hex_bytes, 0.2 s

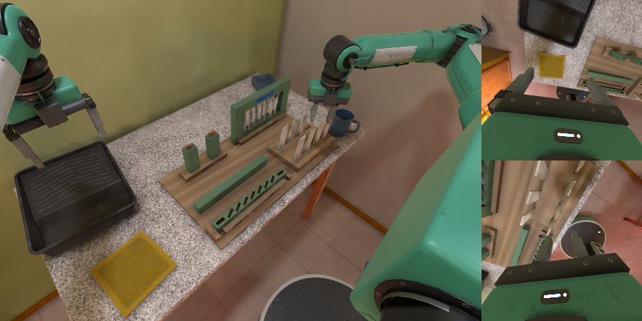R 266 482 629, 1 100 0, 99 -1 -13, 40. L -324 349 353, 0 100 0, 70 0 72, 110. Camera 701, 2 74 68, 100 -3 0

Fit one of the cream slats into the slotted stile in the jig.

7E27948628128119D2A388087CC7FF800800800000
